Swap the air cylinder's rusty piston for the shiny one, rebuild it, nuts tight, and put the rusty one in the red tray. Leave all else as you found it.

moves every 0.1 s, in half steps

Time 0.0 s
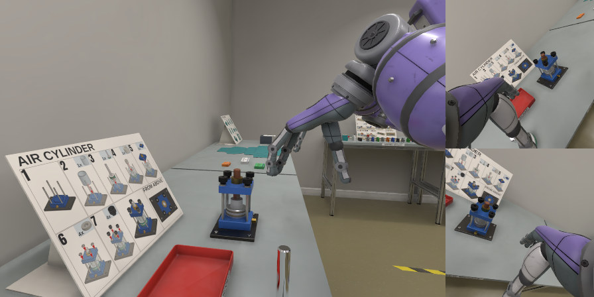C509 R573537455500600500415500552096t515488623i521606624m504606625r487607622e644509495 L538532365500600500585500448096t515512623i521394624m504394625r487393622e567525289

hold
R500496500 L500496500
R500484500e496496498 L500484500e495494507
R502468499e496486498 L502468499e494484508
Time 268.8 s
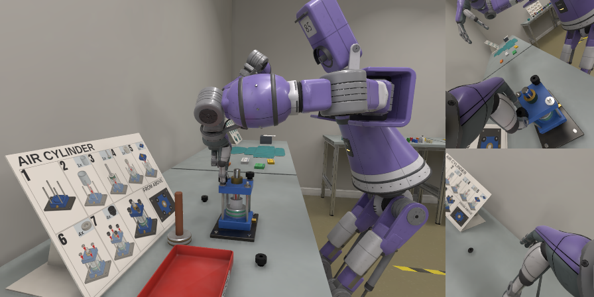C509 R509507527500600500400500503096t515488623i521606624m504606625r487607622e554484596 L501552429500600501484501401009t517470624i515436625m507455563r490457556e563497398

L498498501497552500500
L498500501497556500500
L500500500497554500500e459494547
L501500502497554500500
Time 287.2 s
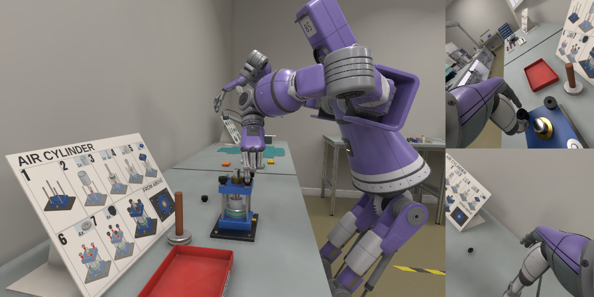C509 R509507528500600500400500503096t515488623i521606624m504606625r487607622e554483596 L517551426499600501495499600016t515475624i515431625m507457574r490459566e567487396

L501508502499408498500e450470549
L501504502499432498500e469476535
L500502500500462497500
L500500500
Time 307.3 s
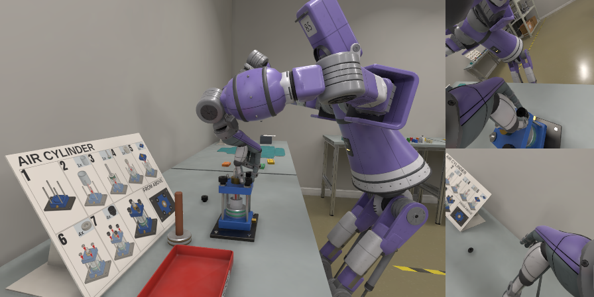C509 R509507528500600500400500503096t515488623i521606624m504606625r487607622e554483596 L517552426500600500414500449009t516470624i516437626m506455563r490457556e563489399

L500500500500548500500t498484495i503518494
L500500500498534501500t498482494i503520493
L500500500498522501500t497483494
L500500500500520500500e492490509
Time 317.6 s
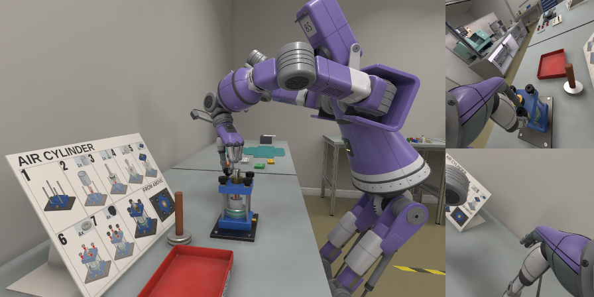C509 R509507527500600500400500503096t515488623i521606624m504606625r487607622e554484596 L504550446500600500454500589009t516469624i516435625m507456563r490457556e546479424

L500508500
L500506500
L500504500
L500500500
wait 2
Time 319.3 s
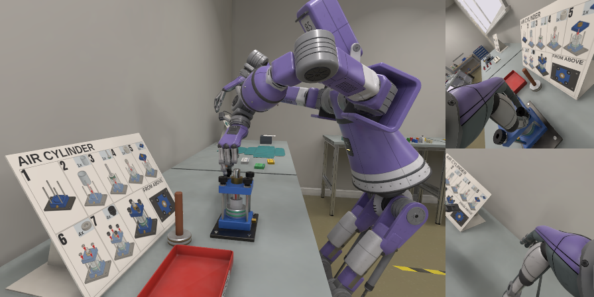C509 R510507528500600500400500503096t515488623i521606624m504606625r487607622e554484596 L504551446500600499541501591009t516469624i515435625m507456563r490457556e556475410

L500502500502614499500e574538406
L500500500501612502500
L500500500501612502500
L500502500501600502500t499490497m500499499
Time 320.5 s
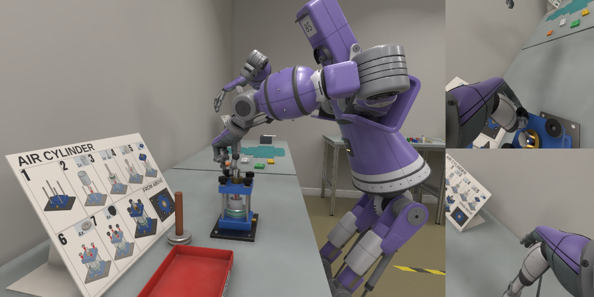C509 R509507527500600500400500503096t515488623i521606624m504606625r487607622e554484596 L504551446499600500554500416009t516470624i516436625m507455562r490457556e577488388

L498500501499594498500
L498500501499610498500
L500500503502616499500e416510568
L500500503502616499500
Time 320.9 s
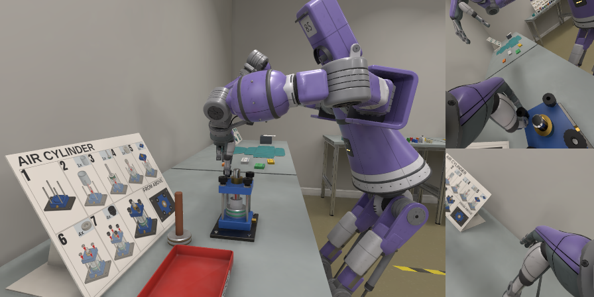C509 R509507527500600500400500503096t515488623i521606624m504606625r487607622e554484596 L504551446499600500490500401009t516470624i516436625m507455562r490457556e563492398

L500500503499614498500
L501500502497616500500e430500590
L501500502497616500500
L500500503497614500500
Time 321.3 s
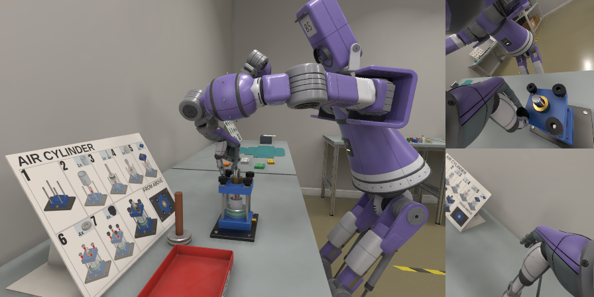C509 R509507527500600500400500503096t515488623i521606624m504606625r487607622e554484596 L504551446499600502412500453009t517470624i516436625m507455562r490457556e548492416

L500500503496590498500e472492556
L501500502496564498500
L501500502497536500500
hold
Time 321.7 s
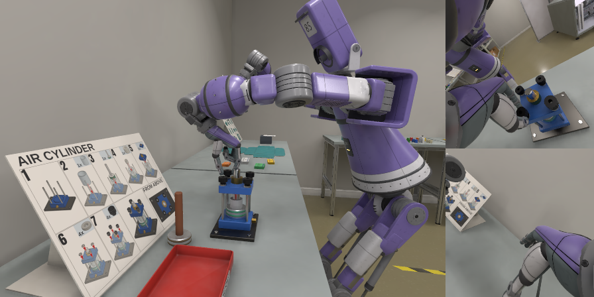C509 R509507527500600500400500503096t515488623i521606624m504606625r487607622e554484596 L504552446500600502400500501009t517470624i516436625m507455562r490457556e544491424

hold
L500498500497500500500t498492498i501507498
L500498500497494500500t499497499i500502499
L501498502497476500500t500501500i500499500
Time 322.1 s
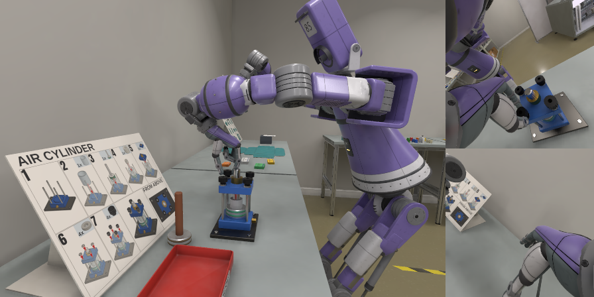C509 R509507527500600500400500503096t515488623i521606624m504606625r487607622e554484596 L504551446500600501400500501010t517470624i516436625m507455562r490457556e544491424

L501496502497454500500t500502500i500499500
L502494499499424498500t500502500i500499500e521500463
L500492497500398500500t500502500i500498500
L500494497500388500500i500498500e552496420
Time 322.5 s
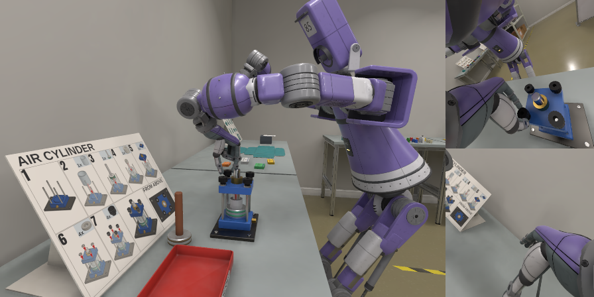C509 R509507528500600500400500503096t515488623i521606624m504606625r487607622e554484596 L504551446500600500409500458014t516473625i516434625m507455562r490457556e549492416

L502498499500384500500t500502500m500500501r500500501
L502498499500384500500i500499500m500501505r500501505e574494411
L502498499501384502500t499502500m500502507r500503506
L502500499501384502500t499501500m500502508r500502507e586492425
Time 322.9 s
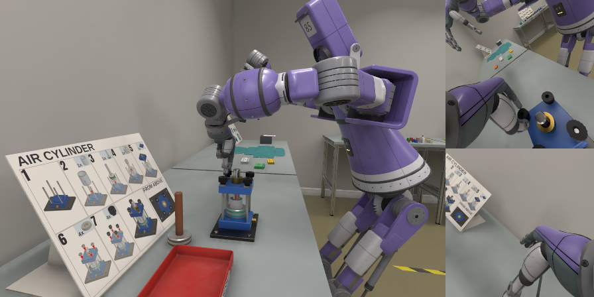C509 R509507527500600500400500503096t515488623i521606624m504606625r487607622e554484596 L504550446500600499485499401016t516475624i516432625m507456567r490459560e564491398

L502500499501390502500m500500506
L502500499503402503500t499500500i499499500m500500504r500500503e565482456
L503500500503418503500
L501498502501422502500
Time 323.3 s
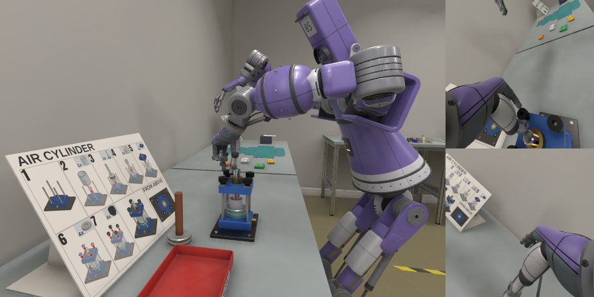C509 R509507527500600500400500503096t515488623i521606624m504606625r487607622e554484596 L504550446500600499556500417017t515475624i515431625m507457573r490460565e578487388

L501500502500426500500m499500501
Re500502500 L501500502500428500500e513510491
Re500504500 L500500500500428500500r500500501e505524493
L499500498501422502500
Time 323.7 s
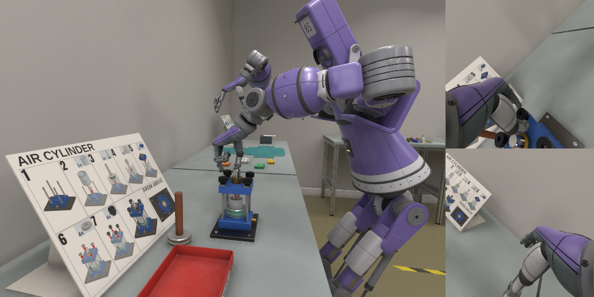C509 R509507528500600500400500503096t515488623i521606624m504606625r487607622e554484596 L504550446501600499591499459017t515475624i515431625m506457574r490460566e581489386

L497498500501416502500
L498500501500408500500
L498500501499398498500e432482547
L498500501498388501500
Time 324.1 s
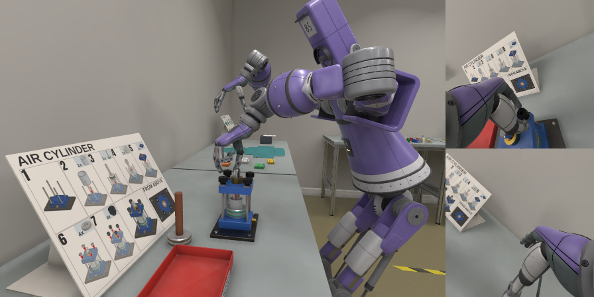C509 R509507527500600500400500503096t515488623i521606624m504606625r487607622e554484595 L504550446500600501596499527017t515475624i515431625m506457574r490460566e572487392

L499502498497384500500e413482577
L500502500499384498500
L500500500499382498500e425498584
L503504500497386497500e438484584
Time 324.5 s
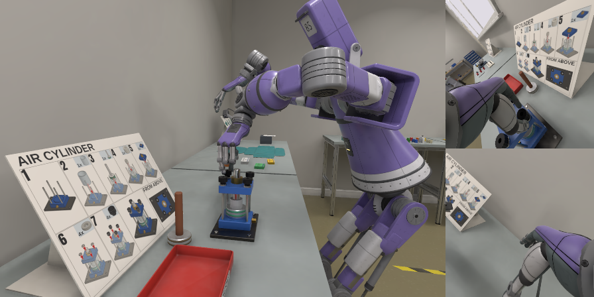C509 R509507527500600500400500503096t515488623i521606624m504606625r487607622e554484595 L504550446499600501540499591017t515475624i515431625m506457574r490460566e555485408

L503504500497388497500e449476582
L500504500499394498500e461474574
L500506500499416498500e474484555
L498502501499444498500
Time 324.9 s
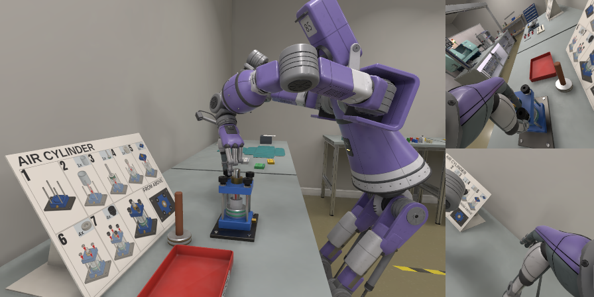C509 R509507528500600500400500503096t515488623i521606624m504606625r487607622e554484595 L504551446500600500472500596017t515475624i515431625m506457574r490460566e547481422

L500502500500472500500
hold
hold
Lt500499500
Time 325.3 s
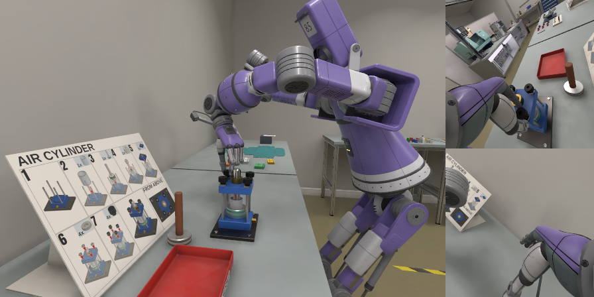C509 R509507527500600500400500503096t515488623i521606624m504606625r487607622e554484595 L504551446500600500454500589016t515475624i515431625m506457574r490460566e546482424

L500500500t500495500i500504500
Lt500495500
Lt500495500i500504500
Lt500500499i500504500
Lt500499500i500501500
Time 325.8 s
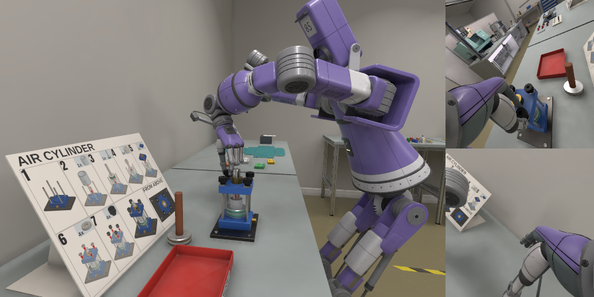C509 R509507527500600500400500503096t515488623i521606624m504606625r487607622e554484595 L504551446500600500454500589011t515472625i515435626m506457574r490460566e546482424

Lt500494499i500504499r500500499
Lt501489498i501508498m500500497r500500497
Lt501487497i502511497
L500500500500516500500m500500497r500500497
L500500500500540500500t500488497i501511497m500500497r500500497
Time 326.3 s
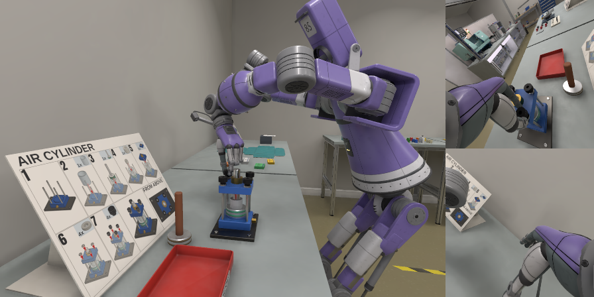C509 R509507528500600500400500503096t515488623i521606624m504606625r487607622e554484595 L504552446500600500459500591009t515470625i516436625m506457571r490460563e546481423

L500500500500570500500m500500497
L500500497500596500500m500500497r500499497e530474458
L502500499500610500500i502511497m500500497
L500500500500612500500m500500497r500499497
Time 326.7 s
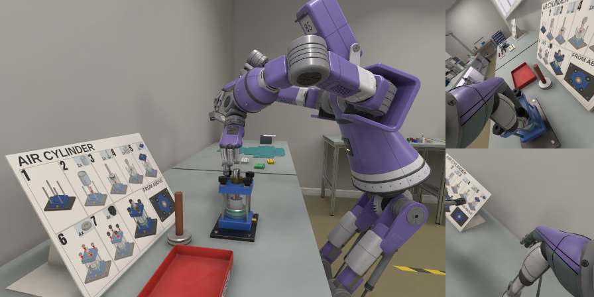C509 R509507528500600500400500503096t515488623i521606624m504606625r487607622e554484596 L504551446500600499525501597009t515470625i515436625m506457567r490459559e552477415

L500500500502612499500
L500500500502614499500m500499497r500499498
L500500500501616502500
L503500500501614502500e584544420
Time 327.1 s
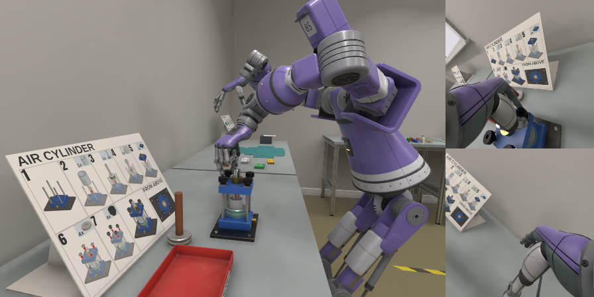C509 R509507527500600500400500503096t515488623i521606624m504606625r487607622e554484596 L504552446500600499590500543009t515470625i515436625m506456564r490458557e567480397

L502500499501604502500
L500500500501594502500
L500500500502586499500
L500500500502580499500
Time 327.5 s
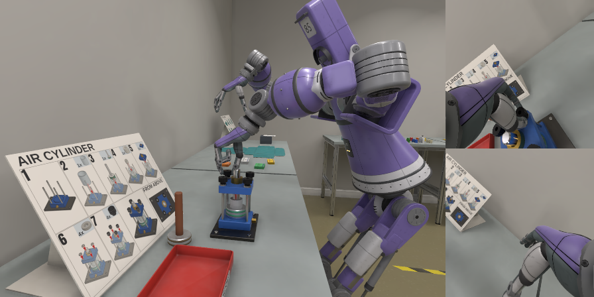C509 R509507527500600500400500503096t515488623i521606624m504606625r487607622e554484595 L504552446500600499596499472009t514469624i515435625m506456563r490458557e579486388

L499500498503574500500t503489497m500499499r500499499
L499500498503572500500
L499500498500572500500
L500500500500576500500
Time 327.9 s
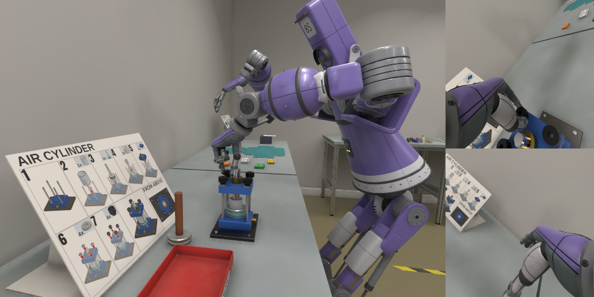C509 R509507527500600500400500503096t515488623i521606624m504606625r487607622e554484595 L504552446500600500567500426009t516469625i515435625m506455562r490457556e579488387

L501500502500578500500
L500500500500588500500e450510531
L500500500500604500500
L501500502500612500500
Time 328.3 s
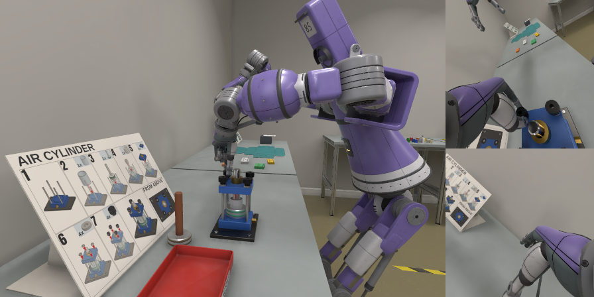C509 R509507527500600500400500503096t515488623i521606624m504606625r487607622e554484595 L504552446500600500516500401009t516469624i515435625m506455562r490457556e568491394

L501500502500616500500e416508577
L501500502500616500500
L501500502499614498500e432500589
L500500500497614500500
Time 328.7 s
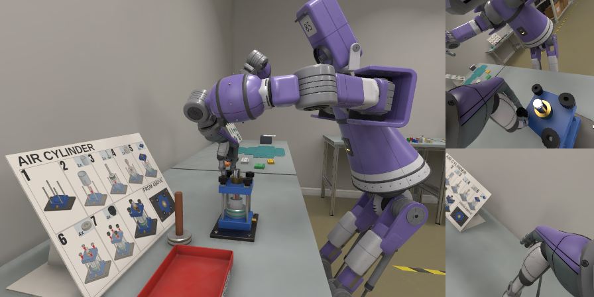C509 R509507527500600500400500503096t515488623i521606624m504606625r487607622e554484595 L504552446500600502427501431010t516470625i515436625m506455562r490457556e552493411

L500500500496614501500
L500500500496596501500t499488497e468492557
L500500500497572500500
L502498499497540500500
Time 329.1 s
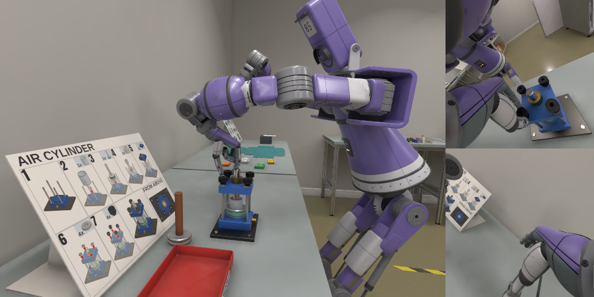C509 R509507527500600500400500503096t515488623i521606624m504606625r487607622e554484595 L504552446501600502400501495010t516470625i516436625m506455562r490457556e545493423

L500498500498516501500
hold
hold
L500500500497498503500t500492498i501506498
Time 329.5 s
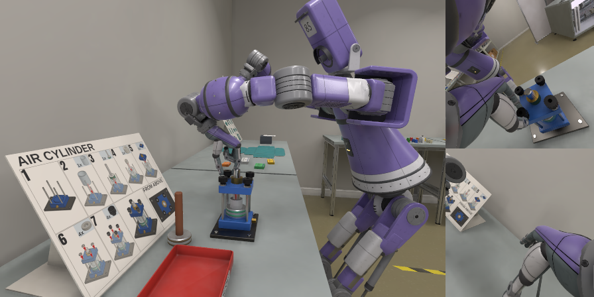C509 R509507527500600500400500503096t515488623i521606624m504606625r487607622e554484595 L504552446501600502400501502010t516471625i516437625m506455562r490457556e544492424

L500500500497494503500t500499500i500501500
L499496498498476501500t500501500i500499500
L499496498500452500500t500501500i500499500e507500483
L500494497500422500500t500502500i500498500
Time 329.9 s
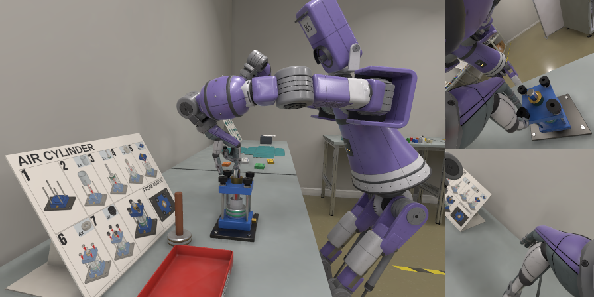C509 R509507528500600500400500503096t515488623i521606624m504606625r487607622e554484596 L504551446501600501401501483012t516472625i516435625m506455562r490457556e545492422

L500492497498400501500t500503500i500497500e534498438
L500496497500390500500t500504500i500497500e547496424
L500498497500382500500m500501503r500501503
L502500499500386500500t499501499m500502507r500502506
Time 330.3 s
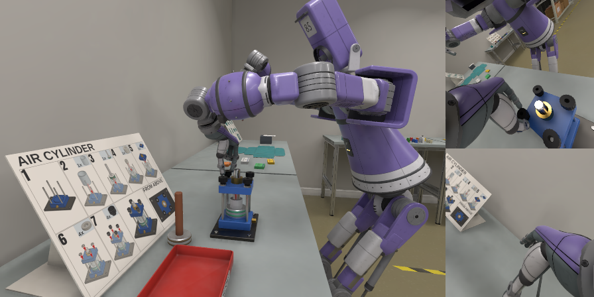C509 R509507527500600500400500503096t515488623i521606624m504606625r487607622e554484596 L504551446500600499444500417018t516476625i516432625m506455563r490457557e555492407

L500498500501384502500m500501508r500503507e583488416
L500498500501386502500m500501507r500502506
L502498499501388502500i499500500m500500502
L502498499503402503500m500500502r500500502e565480456
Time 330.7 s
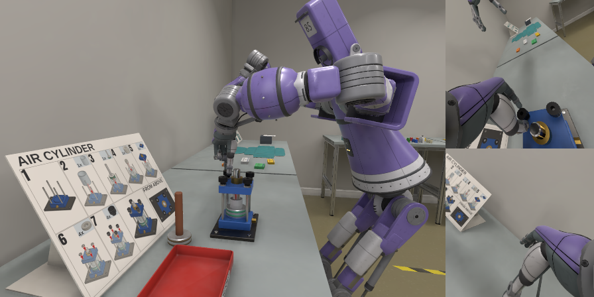C509 R509507527500600500400500503096t515488623i521606624m504606625r487607622e554484596 L504550446501600499527499404017t515476624i516431625m506457571r490460565e572490391

L501500502503414503500m500500502
L501500502501422502500
L501500502501428502500m500499502
L501500502500430500500e515508490
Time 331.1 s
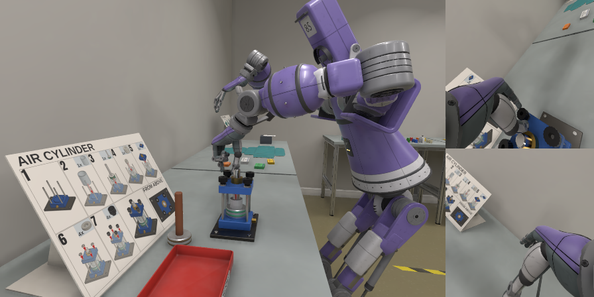C509 R509507528500600500400500503096t515488623i521606624m504606625r487607622e554484596 L504550446500600500573500431017t515476624i515431625m506457573r490460565e580486387

Re500502497 L501500502500428500500r500500501e503524495
L500500500498422501500
L497498500500414503500
L498502501500408500500
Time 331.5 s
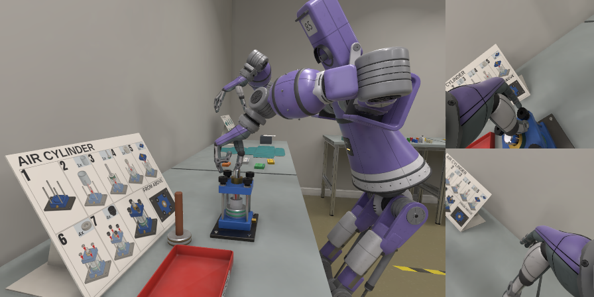C509 R509507527500600500400500503096t515488623i521606624m504606625r487607622e554484595 L504550446500600500600500490017t515476624i515431625m506456574r490460566e578489388

L498500501500400500500
L498500501498390501500e418484561
Re503494503 L498500501497384500500
L500498500499386498500
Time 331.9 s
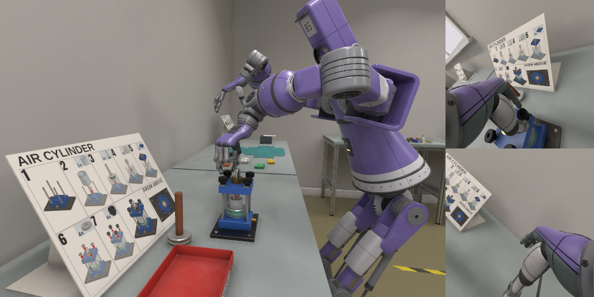C509 R509507527500600500400500503096t515488623i521606624m504606625r487607622e554484595 L504550446499600501576500565017t515476624i515431625m506456574r490460566e563486399

L501500502499384498500e428500579
L501504502497386497500e439478583
L501506502499386496500e448460589
L500504500499392498500e460468578
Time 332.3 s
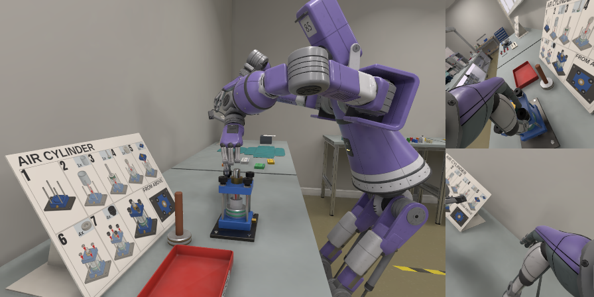C509 R509507527500600500400500503096t515488623i521606624m504606625r487607622e554483596 L504551446500600501499499600017t515476624i515431625m506456574r490460566e550482416

L500504500499414498500e474490552
L500502500499442498500e485492534
L500502500500472500500
hold
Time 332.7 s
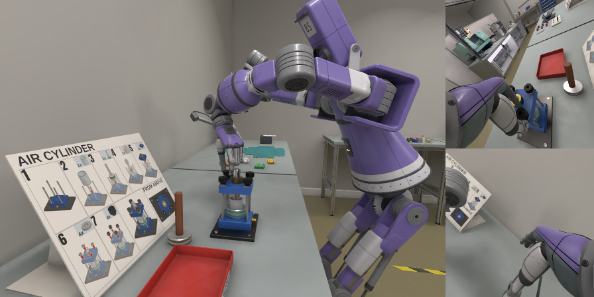C509 R509507527500600500400500503096t515488623i521606624m504606625r487607622e554484596 L504551446500600500454500589017t515476624i515431625m506456574r490460566e546480424

hold
Li500501500
Lt500494500i500505500
Lt500491500
Lt500496500i500505500
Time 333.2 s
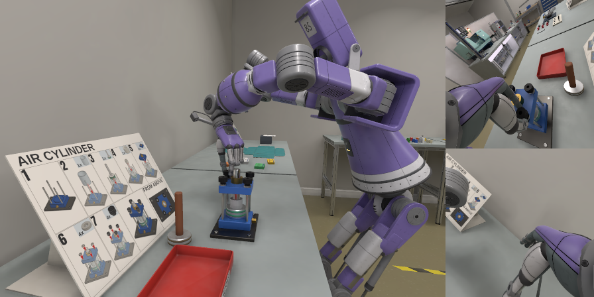C509 R509507527500600500400500503096t515488623i521606624m504606625r487607622e554484596 L504552446500600500454500589011t515472624i515435626m506456574r490460566e546480424

Lt500501500i500502500
Lt501496499i501507498m500500499r500500499
L500500500t501491498i502510497m500500497r500500497
Lt501493498i501507498
Lt500496499i500504499m500500497r500500497
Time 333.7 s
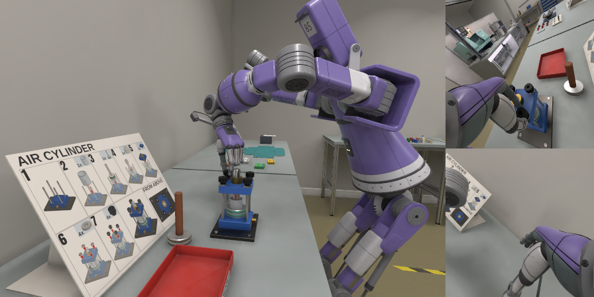C509 R509507527500600500400500503096t515488623i521606624m504606625r487607622e554484596 L504552446500600500455500589010t515471624i515436625m506456571r490460563e546480424

L500500500500516500500m500500497r500500497
L500500500500540500500t501496499m500500497e506486489
L500500500500570500500m500500497r500499498
L500500500500598500500t500495499i501506499e530474458
